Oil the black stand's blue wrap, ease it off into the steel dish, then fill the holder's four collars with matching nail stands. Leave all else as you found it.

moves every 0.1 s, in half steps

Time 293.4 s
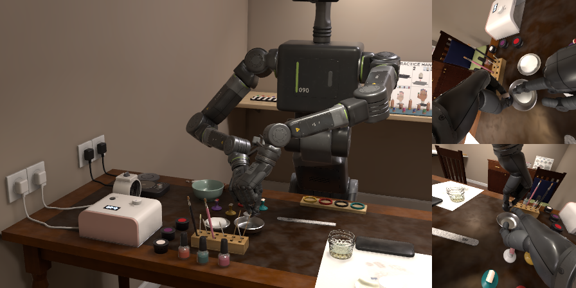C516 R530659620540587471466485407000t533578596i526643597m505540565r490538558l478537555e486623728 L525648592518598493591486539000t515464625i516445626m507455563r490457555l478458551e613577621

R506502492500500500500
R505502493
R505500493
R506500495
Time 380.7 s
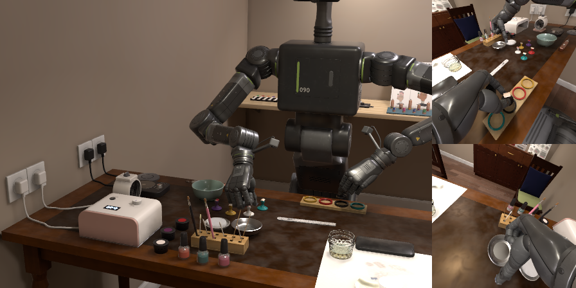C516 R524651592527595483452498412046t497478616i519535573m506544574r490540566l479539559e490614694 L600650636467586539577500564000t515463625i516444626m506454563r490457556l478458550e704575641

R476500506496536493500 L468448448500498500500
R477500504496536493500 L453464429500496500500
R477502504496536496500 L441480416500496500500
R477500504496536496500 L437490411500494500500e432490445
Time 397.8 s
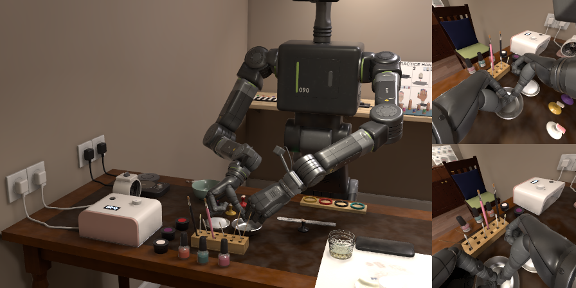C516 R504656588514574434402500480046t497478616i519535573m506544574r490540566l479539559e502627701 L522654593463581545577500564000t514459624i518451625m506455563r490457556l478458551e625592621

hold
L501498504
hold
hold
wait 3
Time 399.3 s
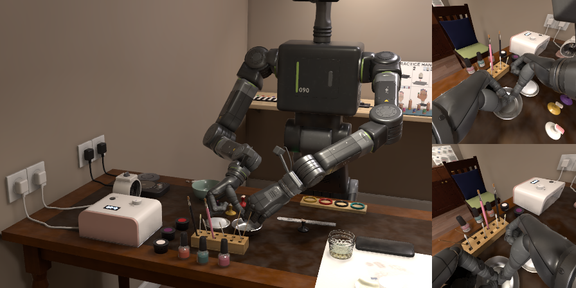C516 R504656588514574434402500479046t497478616i519535573m506544574r490540566l479539559e502627701 L522655593462581546577500564000t513459624i517450625m506455565r490458558l479459553e625593622

Lt503488496i502510496m500500499r499500499l500499499
Lt502487496i502512495
L501496499t503487496m500500498r500499498
L503492497499500501500t502491498i501509497
L500490500t502493498i501507498m500500501r500500501
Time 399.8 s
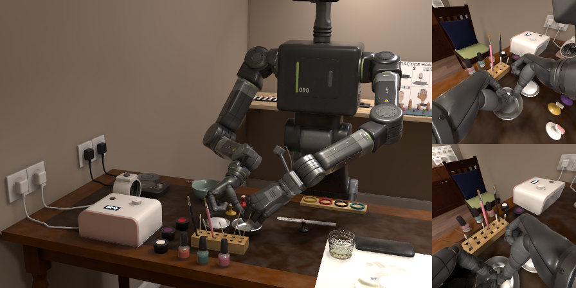C516 R504656588514574434402500479046t497478616i519535573m506544574r490540566l479539559e502627701 L522654593462581545577500564000t513459625i517449625m507455563r490457556l478458551e625593622

L497490503m500501502r500501502l500501501
L497494505t503492497i502509497
L500500506t503489497i502510497m500500501
Lt502496499i500501500
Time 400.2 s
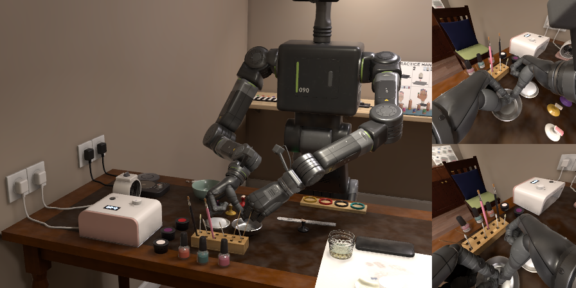C516 R504656588514574434402500480046t497478616i519535573m506544574r490540566l479539559e502627701 L521654593462581545577501564000t513459625i518450625m506456565r490458558l478459552e625592621

Lt502493498i500504498m500500503r500501502l501501502
Lt503489497i501509497m500500502
Lt502495499i500504499m500500501r500500501l501500501
Lt502498499i500499500m500500502r500500502l500500502
Lm500501504r500501503l500500503
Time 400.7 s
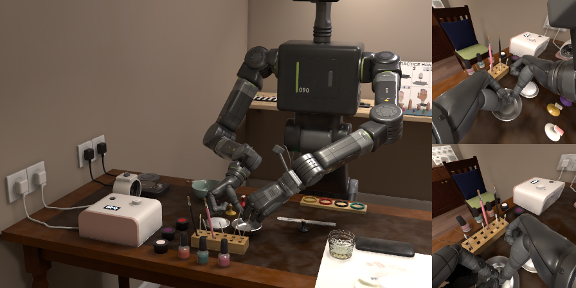C516 R504656588514574434402500479046t497478616i519535573m506544574r490540566l479539559e502627701 L521654593462581545577501564000t513460625i517450625m506456568r490459561l479460555e625592622

Lt502497499m500501505r500501504l500501504
Lt502497499i500499500m500500504r500501504
L503500503499498499500t501497499i500498500m500500503l501501502
L504502502
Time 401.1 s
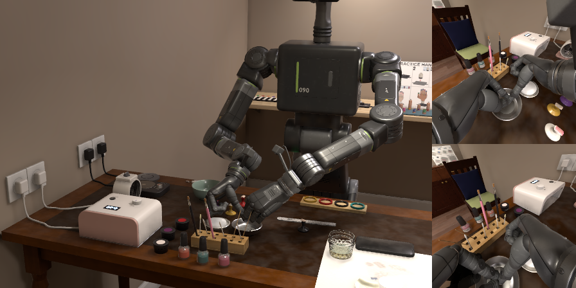C516 R504656588514574434402500479046t496478616i519535573m506544574r490540566l479539559e502627701 L521654593462581544576500565000t513461625i517450625m506457573r490460565l479461559e625592621

L504502502501500499500r500500501l500500501
L504504502i500499500
L503502500
L504502499t502491498i501506498
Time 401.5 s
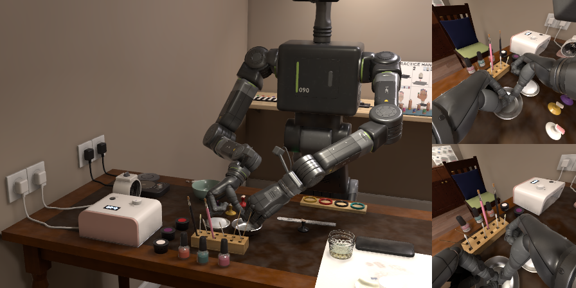C516 R504656588514574434402500479046t496478616i519535573m506544574r490540566l479539559e502627701 L522655593463581545577499564000t513461625i518451625m506457574r490460566l478461559e624593622

L504502502t502487496i501510496m500500497r500500497l501499498
L504502502t503484495i502512495
L504502502t503489497i501507497m500500497r500500497l501500497
L504502502t503491498i500505498m500500497r500500497l500500498
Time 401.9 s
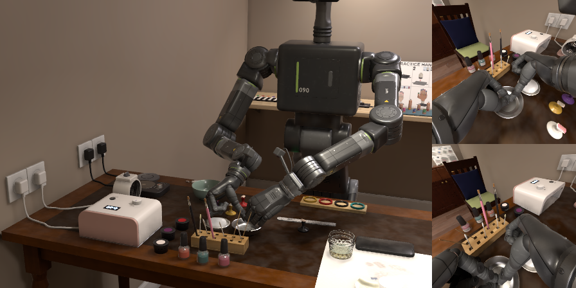C516 R504656588514574434402500479046t495478615i519535573m506544574r490540566l479539559e502627701 L522656593462581545577500564000t513459625i519451625m506457570r490460563l479460557e625593622

L504502502t503490498i499506498m500500497r500500497l500500498
R501496499500500500500 Lt503490497i500509497m500500497r500500497l500500498
R503496500 Lt503492497i501508497m500500497r500499498l500499498
L501498501m500499498
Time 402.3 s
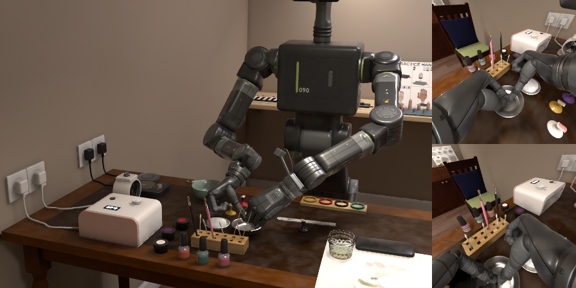C516 R504656588514574434402500479046t495478615i519535573m506544574r490540566l479539559e502627701 L522656593463581545577500564000t512460625i517451625m507457567r490460559l479460554e625594622

Lt504490497i502508497l500499499
Lt504488497i501509497m500499499r499499499l500499499
Li501507497m500500499l500500499
Lt503491498i500505498r500499499
Lt504491498
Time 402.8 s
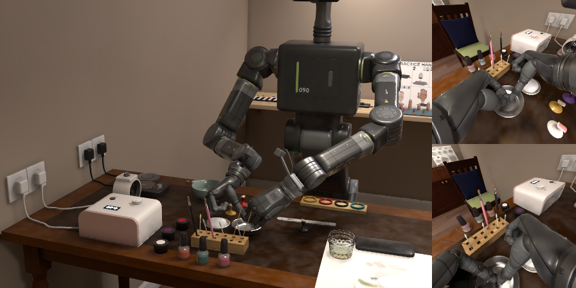C516 R504656588514574434402500479046t495478615i519535573m506544574r490540566l479539559e502627701 L522656593463581545577499564000t512459625i517450625m506456565r490459558l478459553e625594622

Lt504491497i501508497m500500501
Lt504490497i502509497
Lt504489496i502510496m500500499
Lt504488496i502512495r499499499l500499499
Lt504488496i501512495m500499498r499499498
Lt504487496i501513495l500499499
Lt505486496i502513495m500499499
Lm500500499l500500499
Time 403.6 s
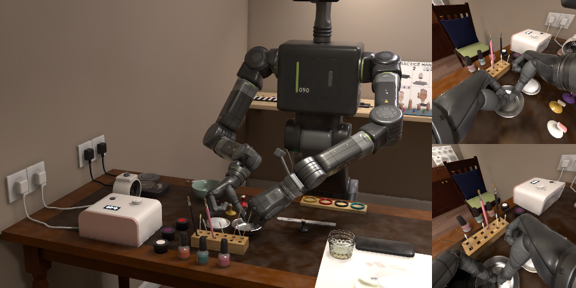C516 R504656588514574434402500479046t496478615i519535573m506544574r490540566l479539559e502627701 L522656593463581545577500564000t511459625i517451625m506455564r490457556l478458552e625594622

hold
Lt505488496i501510496
Lt504491497i500508497m500500501r500500501l501500501
L503500503t504492498i500507498m500501502l501501501
L505502503t504490497i501507497r500501502l501501502
L505502503499500501500t505488497i502508497r500500501
